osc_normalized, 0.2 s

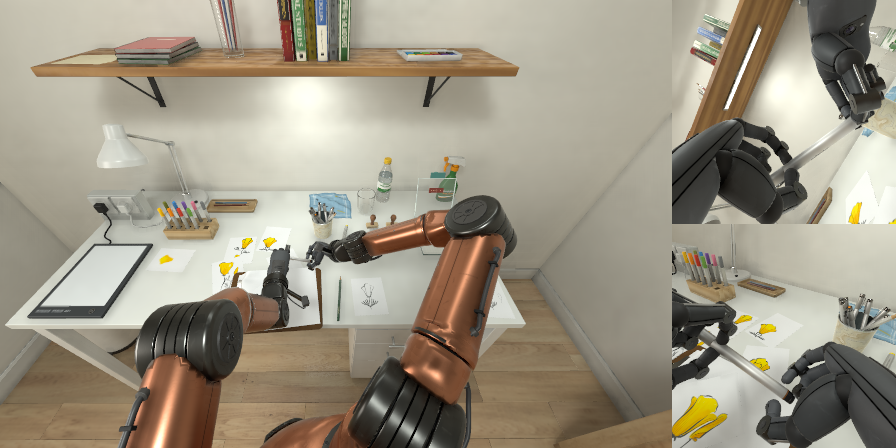R 475 -368 116, 31 62 -73, 82 -55 -12, 12, tips 14 22 91, 14 57 92, 5 36 62, -9 34 55. L 523 -318 152, 67 -42 -62, -36 54 -76, 1, tips 16 -28 90, 18 -46 92, 5 -38 53, -8 -36 47. Camera 39 -59 769, 52 -52 -68, -71 -71 0

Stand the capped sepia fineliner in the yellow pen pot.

[0.005, 0.000, 0.000, 0.000, 0.000, 0.000, 0.82, 0.000, 0.000, 0.000, 0.000, -0.020, 0.000, 0.000, 0.000, 0.000, 0.000, 0.000, 0.000, 0.000, 0.000, 0.000, 0.000, 0.000, 0.000, 1.00, 0.000, 0.000, 0.000, 0.000, 0.000, 0.000, 0.000, 0.000, 0.000, 0.000, 0.000, 0.000]
